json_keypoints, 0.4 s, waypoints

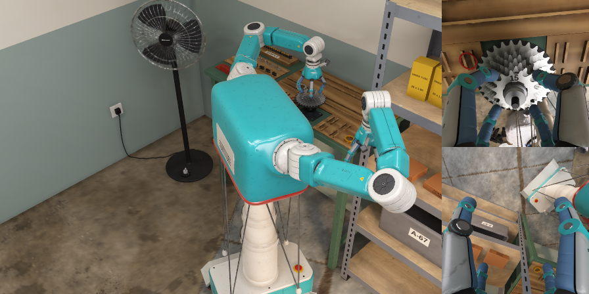R 254 -298 260, 0 0 -100, 0 100 0, 126, tips 0 -73 123, 72 0 123, 0 72 123, -72 0 123. L 375 307 123, 1 0 -100, 88 -47 1, 65, tips 0 39 123, 39 0 123, 0 -39 123, -39 0 123. Base. Camera -471 -1231 1263, 20 74 -64, 95 -31 -7
{"right": {"points": [254.3, -298.7, 380.2, 254.0, -371.5, 260.1, 254.0, -225.4, 260.4], "thumb": [0.0, -72.6, 123.2], "index": [72.4, 0.0, 123.3], "middle": [0.0, 72.4, 123.3], "ring": [-72.4, 0.0, 123.3]}, "left": {"points": [374.5, 306.6, 243.4, 412.7, 286.8, 123.7, 337.6, 326.3, 123.2], "thumb": [0.0, 39.1, 123.0], "index": [39.1, 0.0, 123.1], "middle": [0.0, -39.2, 123.0], "ring": [-39.1, 0.0, 123.4]}, "base": [0.0, 0.0, 0.000]}

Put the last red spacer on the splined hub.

{"right": {"points": [254.2, -298.7, 380.3, 254.0, -371.6, 260.2, 254.1, -225.5, 260.4], "index": [72.3, 0.0, 123.3], "ring": [-72.3, 0.0, 123.3]}, "left": {"points": [374.1, 306.9, 260.2, 408.2, 288.9, 140.4, 341.4, 324.8, 140.0], "thumb": [0.0, 34.0, 122.8], "index": [35.1, 0.0, 123.0], "middle": [0.0, -35.1, 123.0], "ring": [-34.6, 0.0, 122.5]}, "base": [-0.2, 0.0, 0.000]}
